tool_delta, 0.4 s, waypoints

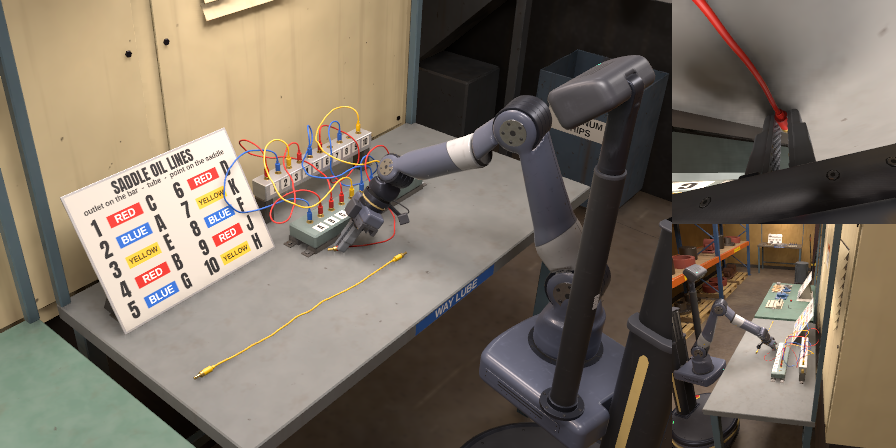R 12 1061 1560, -56 82 -14, 23 0 -97, 10. Base. Camera 1937, 0 54 84, 100 0 0

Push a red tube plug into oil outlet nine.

R458487422475522456490 B500500500
